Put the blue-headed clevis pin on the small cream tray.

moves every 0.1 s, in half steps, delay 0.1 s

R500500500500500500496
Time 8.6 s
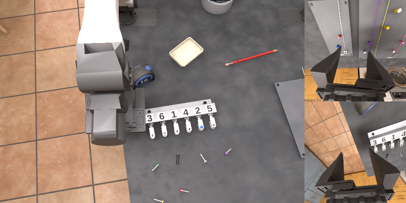C569 R470656308501600502600499500075 L617657310499600503600501501075

R508500496500492500500
R518500493498480500490
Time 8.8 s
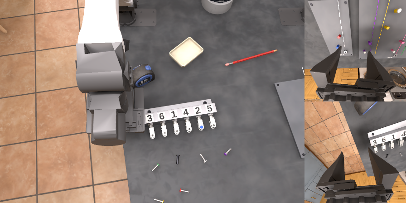C569 R471656308501600502600499502071 L617657310499600503600501501075

R534500487498464502500
R555500486498448502489
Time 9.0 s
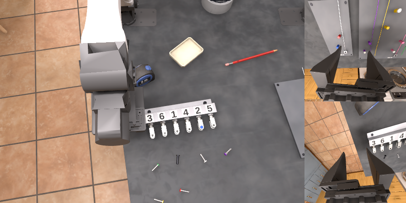C569 R473656307501600501599499512061 L617657310499600503600501501075

R567500484498436502500
R570502486498432502490
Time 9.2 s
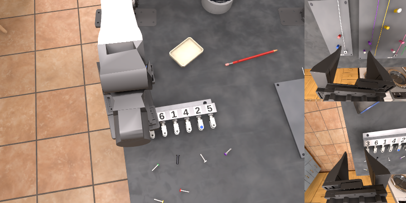C569 R478656306501600500596499527050 L617657310499600503600501501075

R571504484500430502500
R571506484500430502489
